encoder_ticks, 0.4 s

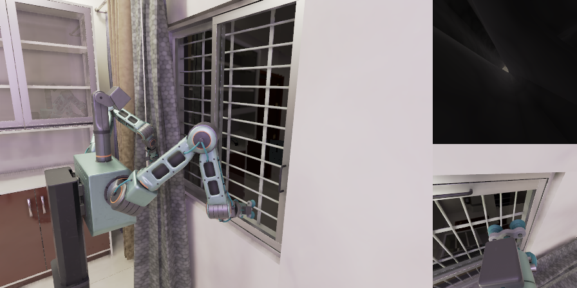R joints 145 27 -34 131 -61 40 10, 546 -413 1181, 95 4 -31, -29 -27 -92, 40. L joints 159 36 30 135 72 -5 22, 443 381 1214, 33 43 -84, 64 -76 -14, 40. Torso joints 793. Camera -185 -1091 1697, 60 77 -23, 79 -61 2
3696,2351,1662,3533,1352,2503,2163,40,3859,2453,2393,3581,2863,1986,2298,40,793

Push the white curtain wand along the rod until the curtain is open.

3645,2459,1728,3471,1305,2549,2211,40,3929,2520,2201,3495,2870,2030,2232,40,791
